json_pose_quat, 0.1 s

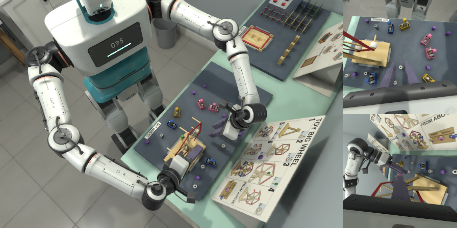R 571 28 186, -21 84 -50, 12 -48 -87, 0. L 523 160 78, -36 -20 -91, -49 87 0, 32. Base. Camera 744 -178 972, -39 24 -89, 60 80 -5
{"right": {"position": [0.571, 0.028, 0.186], "rotation": [0.497, -0.859, -0.107, 0.063], "gripper": 0.000}, "left": {"position": [0.523, 0.160, 0.078], "rotation": [0.207, 0.249, -0.944, 0.054], "gripper": 0.032}, "base": [0.000, 0.000, 0.000]}

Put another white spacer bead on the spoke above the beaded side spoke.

{"left": {"position": [0.523, 0.160, 0.057], "rotation": [0.208, 0.249, -0.944, 0.053]}}
